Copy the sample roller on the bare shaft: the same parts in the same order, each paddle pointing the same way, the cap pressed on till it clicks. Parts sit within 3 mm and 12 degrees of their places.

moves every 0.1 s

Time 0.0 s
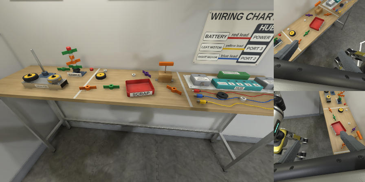C537 R559487308427565519509481598110e612509257 L428500304556566550548523416110e375521239

hold
R500498500 L500498500
R500492500e500492500 L500492500e500492500
R500485500e501484500 L500485500e500484500
R500479500e500478500 L500479500e500478500
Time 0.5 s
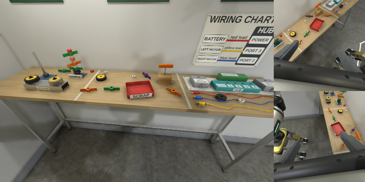C537 R559486308427565519509481598110e612510257 L428500304556566550548523416110e375522239

R500474500e498476501 L500474500e500475502
R500473500e497475501 L500473500e500475502
R500477500e499477500 L500477500e500478501
R500480500e500480500 L500481500e500480500
R500480500e500480500 L500480500e500480500
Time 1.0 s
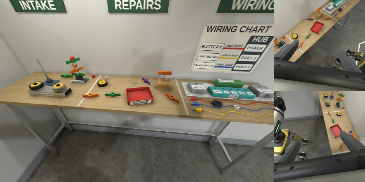C537 R559485308427565519509481598110e612508257 L428498304556566550548523416110e375521240

R500481500e501481500 L500481500e500481499
R500480500e501480500 L500480500e500480499
R500480500e501480499 L500480500e500479499
R500484500e502482499 L500483500e500482498
R500490500e503489498 L500490500e500489498
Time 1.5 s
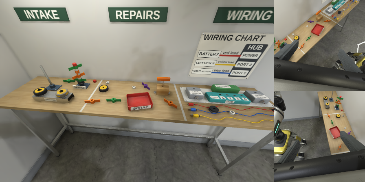C537 R559486308427565519509481598110e612509257 L428499304556566550548523416110e375521239

hold
hold
hold
hold
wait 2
L500500502501500500500
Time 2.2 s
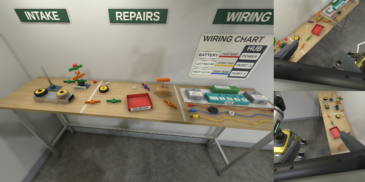C537 R559486308427565519509481598110e612508257 L428500304556566550548523416110e375521239

L501500506502500501500
L501500510504501501500
L501501514506502501500
L501501518507502502500
L502501522509502503500e498505514
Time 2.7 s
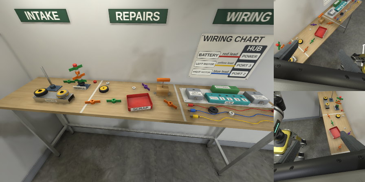C537 R559486308427565519509481598110e612508257 L429500310555563554546531417110e375522242

L504501525511502503500e498507517
L505501529513503504500e499506518
L507500532515504506500e499506519
L510500534516504507500e500506523
L513499535518505509500e500507523
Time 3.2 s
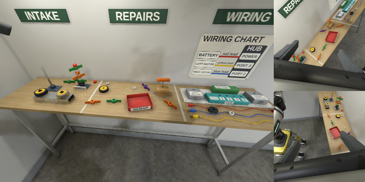C537 R559486308427565519509481598110e612508257 L432501327554553565536555425110e374526253

L516498536521506511500e502506526
L520498536523507513500e503506527
L525498536524508515500e504506528
L529500534526510518500e506505529
L535502531528511522500e508505529
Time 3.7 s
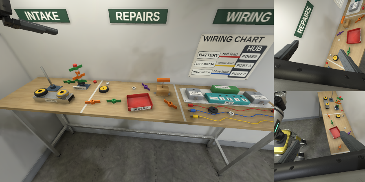C537 R559486308427565519509481598110e612508257 L444500346552536577507588454110e376529268

L540504527530512525500
L546508522531514527500
L550511517533515529500e513506528
L553513510536516530500e514506526
L555515502538517530500e514508526
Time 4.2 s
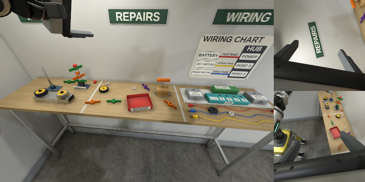C537 R559487308427565519509481598110e613509257 L469505357559517579453587516110e382532285

L556516496539517529500e514510524
L556513489540517526500
L554509482541516522500
L551504476542516517500
L547499472543516513500
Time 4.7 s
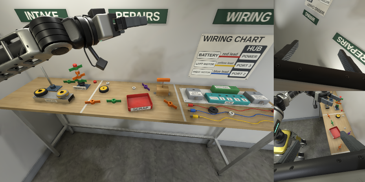C537 R559486308427565519509481598110e612508257 L499510351579494561441520578110e391539297

L542495467543516509500
L537492463541515505500
L533492459540516502500
L530495456540517502500
L527501454539517502500
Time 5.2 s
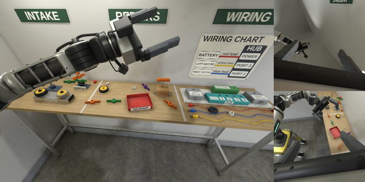C537 R559486308427565519509481598110e612508257 L520507330593470519467449579110e401547306

L524508451538517503500e518508512
L522517452537517504500e521510512
L521528453538517507500e522509512
L518536459537516508500e522507511
L515541466535515509500e521505510
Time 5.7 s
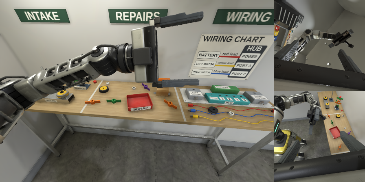C537 R559487308427565519509481598110e612509257 L532519305594484471494405532110e412551312

L512547472534514511500e521505509
L510551480534513513500e521504509
L508553489532512514500e521502509
L505553497531510514500e520503507
L503552503530508514500e519504505
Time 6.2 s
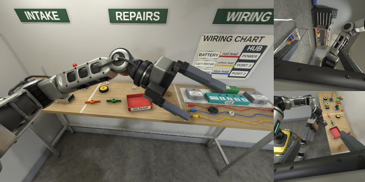C537 R559486308427565519509481598110e612508257 L537546296583531453517406470110e424553317

L501549509528507515500e519502505
L500545515526505515500e519501505
L499540519525504515500e518503504
L497535521523503515500e518501504
L496530523522502514500e516500503
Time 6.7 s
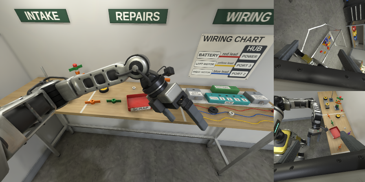C537 R559486308427565519509481598110e612508257 L537570304564571471535439429110e434555319

L495525524520501513500e515501502
L495520525518500512500e514501502
L495516523517499512500e514501502
L495512522515498511500e513501501
L495509520513498509500e511502500
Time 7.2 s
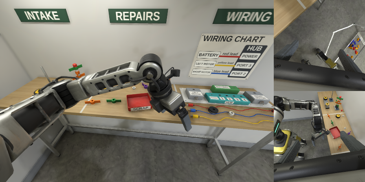C537 R559486308427565519509481598110e612508257 L534580317545589498545475414110e441555320

L495507517512499508500e510502500
L495505515510498507500e507499501
L496503513508498506500e506499501
L496501510506499505500e505500500
L498501507505499503500e504500500
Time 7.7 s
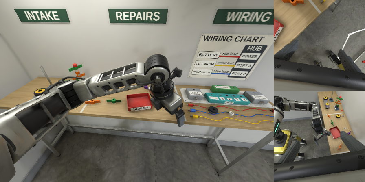C537 R559486308427565519509481598110e612508257 L531583325533593515549496413110e445556320

L499501505503499502500e503500500
hold
L499499501501500500500
L499500500
hold
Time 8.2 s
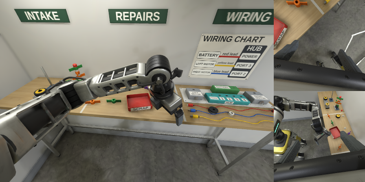C537 R559486308427565519509481598110e612509257 L531583326531593518550500413110e446556320

hold
R505512506499504500462
R510525512499509500500
R516537518498513499500 L501500500
R519544521498515499500
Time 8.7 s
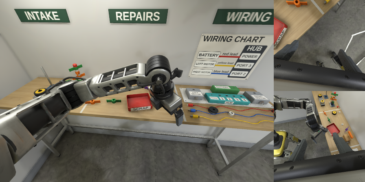C537 R562496313430566527520483596072e616514254 L531583326531593518550500413110e446556320

R520548522498516500500
R521549522498516500500
R521548523498516499500
R521548523497517499500
R520548522497517500500
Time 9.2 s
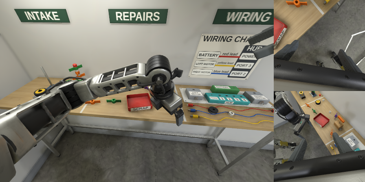C537 R573523326441568544548486586072e623527246 L531583326531593518550500413110e446556320

R521548522498517500500
R521548522498517500500
R521548522498516501500e503512492
R521548522498516501500
R521548522498517501500
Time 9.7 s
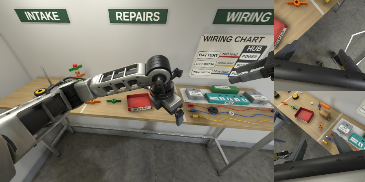C537 R585549338456570557573491568072e625535241 L531583326531593518550500413110e446556320

R521548521498517501500
R521548521498517501500
R521548522498517501500
R521548522498516501500
R522548521498516501500
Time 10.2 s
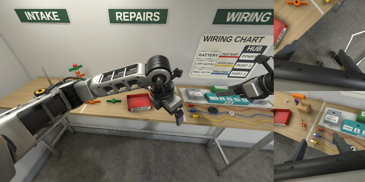C537 R596576350474572565590495542072e623543244 L531583326531593518550500413110e446556320

R521548521498517501500
R521547521498517501500
R521547521499517502500
R521547520499516502500
R520545519499515501500
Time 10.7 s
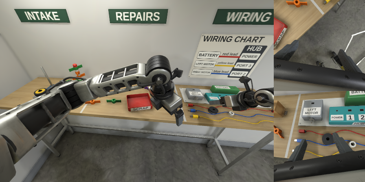C537 R608602361492574567599499513072e617553252 L531583326531593518550500413110e446556320

R516535515499513501500e485511519
R511523510499509501500e489506514
R506511506500505500500
hold
hold
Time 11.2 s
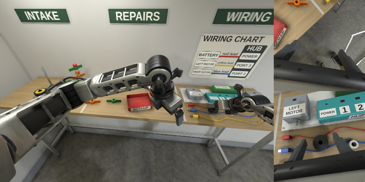C537 R613613366501574567600500499072e612556258 L531583326531593518550500413110e446556320

hold
R500506500
R500513500
R499515500
R499512501
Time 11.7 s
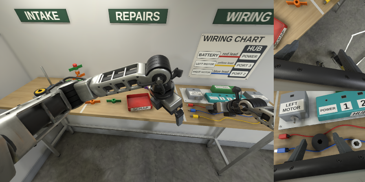C537 R613617366501574567600500499072e611558259 L531583326531593518550500413110e446556320

R499509501
R500506500500500500460
R500502500500500500460
R500501500500500501460
R500500500500500500490
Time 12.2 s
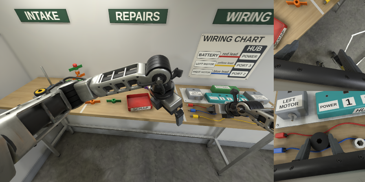C537 R612620366500574567600500499047e610560260 L531583326531593518550500413110e446556320

R500500500500500500490
R500500500500500500490
hold
hold
hold
R494490500
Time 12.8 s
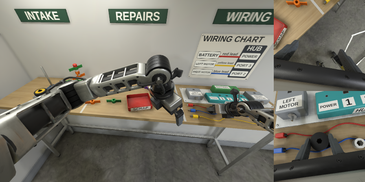C537 R612620366501574567600500499047e610560260 L531583326531593518550500413110e446556320

R487478499
R479468498
R471465498
R467464498
R465464498
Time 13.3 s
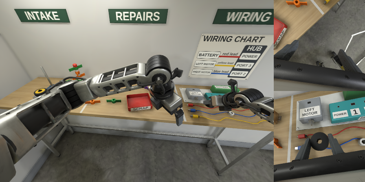C537 R600604365501574567600500499047e614553258 L531583326531593518550500413110e446556320

R464465498
R463465498
R463466498
R463466498
R463466498e493484514
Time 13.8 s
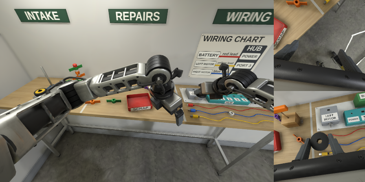C537 R580585364501574567600500499047e612547262 L531583326531593518550500413110e446556320

R463466498
R463467498
R466469498
R473475499
R481483499
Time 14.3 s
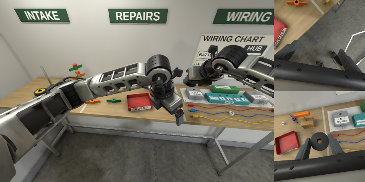C537 R562568362501574567600500499047e606539270 L531583326531593518550500413110e446556321

R490491499
hold
hold
hold
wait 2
B500500506
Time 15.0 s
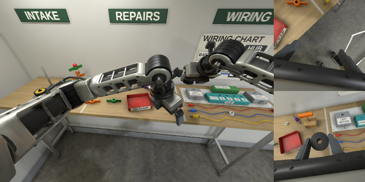C537 R559566362501574567600500499047e605538272 L531583326531593518550500413110e446556321

B500500518
B500500531
R498500501 L499500500 B500500542
L499500500 B500500551
L499500500 B500500560
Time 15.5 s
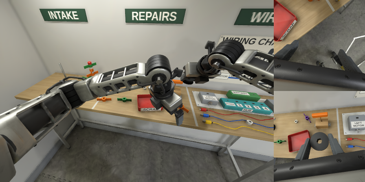C537 R559566362500574567600500499047e605538272 L531583326531593518550500413110e446556320

R499500500 B500500568
L499500500 B500500573
B500500575
B500500576
L500500500 B500500575
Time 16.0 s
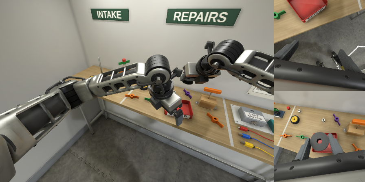C537 R559566362501574567600500499047e605538272 L530583326531593518550500413110e445556320

B500500571
B500500565
B500500558
B500500549
L501500500 B500500538
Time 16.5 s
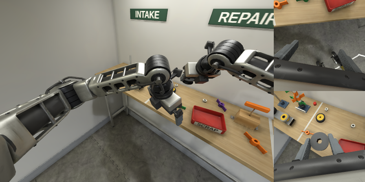C537 R559566362501574567600500499047e604538274 L530583326532593518550500413110e444556320

B500500526
R501500499 B500500514
R502500499 L501500499 B502500505
B509500505
B520500510
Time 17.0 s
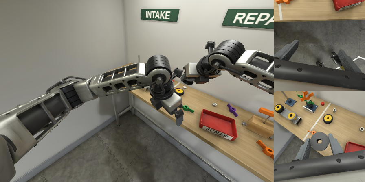C537 R559565362501574567600500499047e605539272 L531582326531593518550500413110e446556321

R500501502 B530500516
B539501521
L500500501 B547501526
R499500501 B555502530
B560502533
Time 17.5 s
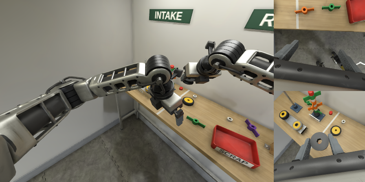C537 R559565362501574567600500499047e605539272 L531582326531593518550500413110e446556321

B564502535
B566502536
B567502537
B567502537
B565502535
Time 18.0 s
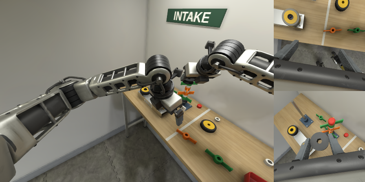C537 R559566362501574567600500499047e605538272 L531582326531593518550500413110e446556320

B561502533
B555502530
B548502527
B541501522
B532500518
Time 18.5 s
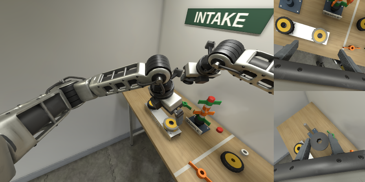C537 R559566362501574567600500499047e605538271 L531583326531593518550500413110e446556320

R501499499 B523500512
B512500507
hold
hold
hold
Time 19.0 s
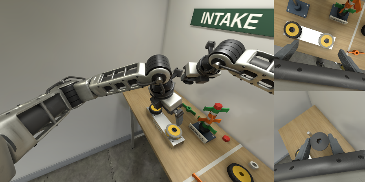C537 R559565362501574567600500499047e605538272 L531582326531593518550500413110e446556321

hold
hold
hold
L487503500
L473507501500499500500
